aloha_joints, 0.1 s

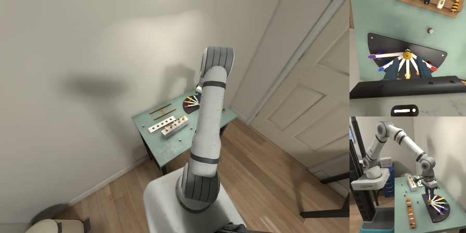R joints 33 43 85 0 49 116, 585 -343 93, 5 -3 -100, -50 86 -5, 41. Torso joints 478. Camera -4 119 706, 60 -25 -76, -39 -92 0
[0.580, 0.750, 1.486, 0.002, 0.851, 2.032, 0.37, 0.478]

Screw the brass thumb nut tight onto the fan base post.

[0.581, 0.582, 1.700, 0.004, 0.611, 2.028, 0.64, 0.478]
